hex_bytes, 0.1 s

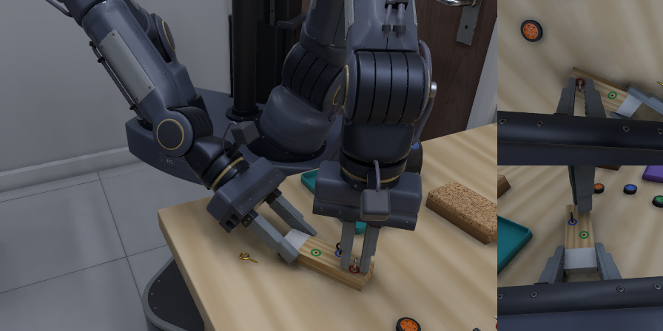R 66 414 480, 71 50 -49, -56 -1 -83, 39. L 132 393 426, 0 100 1, -96 0 28, 12. Camera 432, 0 52 85, 100 0 0

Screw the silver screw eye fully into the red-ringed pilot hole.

800800800800800800FFF800800800800800800FFF
